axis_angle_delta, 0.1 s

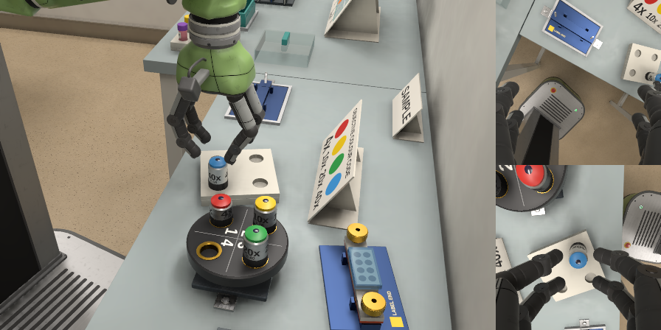R 513 18 88, 0 0 -100, -98 -22 0, 33, tips 18 -24 146, 18 25 146, -18 24 146, -18 -24 146. L 326 199 222, 22 0 -98, 69 -71 15, 126, tips 18 74 147, 18 -74 147, -18 -74 147, -18 74 147. Camera 827 -467 481, -39 70 -60, 87 49 2

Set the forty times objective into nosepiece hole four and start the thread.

right position: 0.0 0.0 -0.1; rotation: 0.34 -0.06 0.94 1.5; gripper: 3.3; index: 0.0 0.0 0.0; middle: 0.0 0.0 0.0; ring: 0.0 0.0 0.0
left position: 0.0 0.0 0.0; rotation: 0.54 -0.84 -0.02 0.1
